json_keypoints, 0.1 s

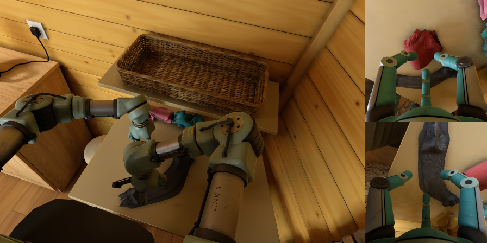R 374 -25 102, 4 -6 -100, 99 13 3, 64, tips 0 -40 147, 35 20 147, -34 20 146. L 557 66 111, 12 1 -99, 98 -14 12, 40, tips 0 28 146, 24 -14 146, -24 -14 146. Base. Camera 118 -174 874, 60 13 -79, 29 -95 7
{"right": {"points": [369.3, -18.3, 221.3, 332.0, -30.3, 100.3, 415.1, -19.7, 102.7], "thumb": [0.0, -40.1, 146.5], "index": [34.7, 20.0, 146.9], "middle": [-34.1, 20.1, 146.5]}, "left": {"points": [542.6, 65.0, 229.9, 586.8, 61.3, 114.4, 527.7, 69.9, 107.2], "thumb": [0.0, 27.7, 146.5], "index": [24.5, -14.1, 146.3], "middle": [-24.4, -14.3, 146.0]}, "base": [0.0, 0.0, 0.000]}

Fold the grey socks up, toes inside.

{"right": {"points": [354.6, 17.9, 212.0, 317.2, 10.0, 90.8, 400.9, 12.7, 93.8], "thumb": [0.0, -40.2, 146.5], "index": [34.1, 20.3, 146.8], "middle": [-34.2, 20.2, 146.4]}, "left": {"points": [542.6, 65.1, 229.9, 586.8, 61.4, 114.4, 527.7, 70.1, 107.2], "thumb": [0.0, 27.6, 146.5], "index": [25.0, -14.5, 146.3], "middle": [-24.4, -14.2, 146.1]}, "base": [0.2, 0.0, 0.000]}
